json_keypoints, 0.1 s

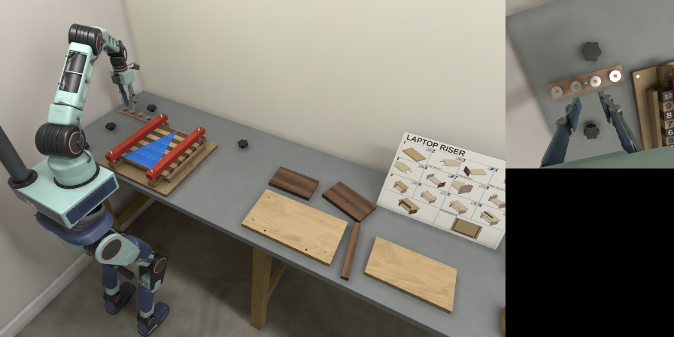R 555 291 92, -1 -1 -100, 0 -100 1, 42. Base. Camera -403 -927 991, 64 34 -68, 48 -87 2
{"arm": {"points": [556.1, 292.6, 211.5, 555.3, 322.4, 91.2, 555.2, 260.0, 91.9]}, "base": [0.0, 0.0, 0.000]}

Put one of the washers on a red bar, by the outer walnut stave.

{"arm": {"points": [576.1, 318.1, 197.6, 576.4, 348.4, 77.3, 576.3, 286.0, 77.8]}, "base": [0.0, -0.1, 0.000]}
